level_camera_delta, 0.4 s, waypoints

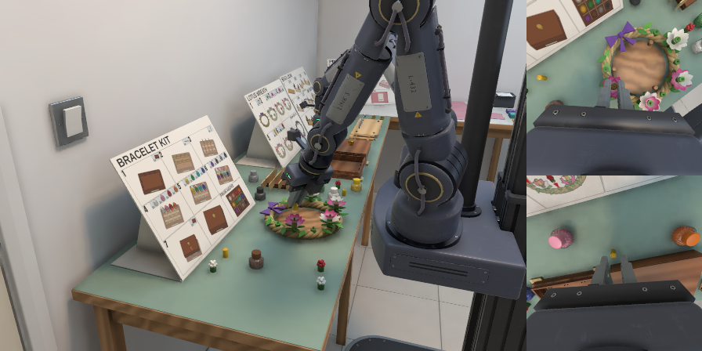R 232 493 1615, 0 100 0, 45 0 89, 21. L 78 438 954, -25 87 43, 86 0 50, 11. Base. Camera 549, 0 36 93, 100 1 0

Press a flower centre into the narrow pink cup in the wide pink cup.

R500500498 L499502500500500500489 B500500500
